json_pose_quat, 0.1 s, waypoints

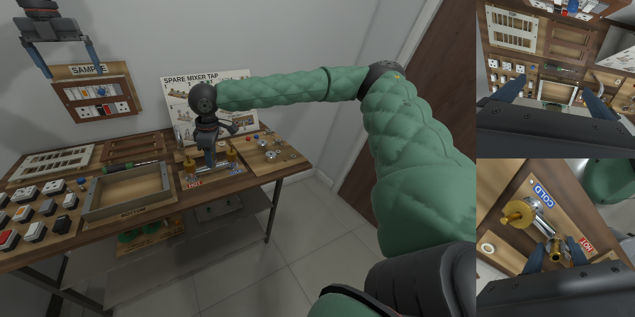R 614 -134 913, 0 0 -100, -88 47 0, 44. L 827 186 1176, 0 0 -100, 0 -100 0, 110. Base. Head -23 38. Camera 142 -34 1292, 72 -31 -62, -39 -92 0
{"right": {"position": [0.614, -0.134, 0.913], "rotation": [0.001, 0.512, -0.859, 0.000], "gripper": 0.044}, "left": {"position": [0.827, 0.186, 1.176], "rotation": [0.001, -1.000, 0.000, 0.001], "gripper": 0.110}, "base": [0.000, 0.000, 0.000], "head": [-0.402, 0.663]}

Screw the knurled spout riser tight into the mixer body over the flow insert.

{"right": {"position": [0.614, -0.134, 0.912], "rotation": [0.001, 0.509, -0.861, 0.000], "gripper": 0.023}, "left": {"position": [0.828, 0.186, 1.176]}, "base": [0.000, -0.001, 0.000], "head": [-0.391, 0.662]}
